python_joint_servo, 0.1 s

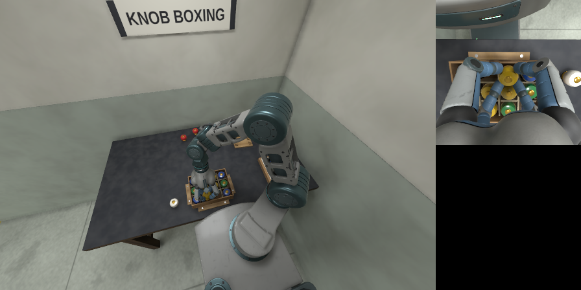R joints 61 -107 22 120 -20 49 18, 275 114 69, -31 1 -95, 71 67 -22, 34, tips 0 -27 157, 26 0 158, 0 26 158, -27 0 157. Torso joints 574. Base. Camera 13 141 741, 61 -19 -77, -30 -95 0
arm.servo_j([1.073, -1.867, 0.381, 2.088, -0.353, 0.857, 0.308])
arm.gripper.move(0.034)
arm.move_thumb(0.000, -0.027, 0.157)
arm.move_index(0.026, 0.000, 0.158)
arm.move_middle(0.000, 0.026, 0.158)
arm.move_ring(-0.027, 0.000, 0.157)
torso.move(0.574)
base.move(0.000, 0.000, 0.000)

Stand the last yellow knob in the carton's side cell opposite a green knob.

arm.servo_j([1.069, -1.866, 0.407, 2.094, -0.339, 0.823, 0.293])
arm.gripper.move(0.020)
arm.move_thumb(0.000, -0.021, 0.155)
arm.move_index(0.017, 0.000, 0.154)
arm.move_middle(0.000, 0.016, 0.153)
arm.move_ring(-0.017, 0.000, 0.153)
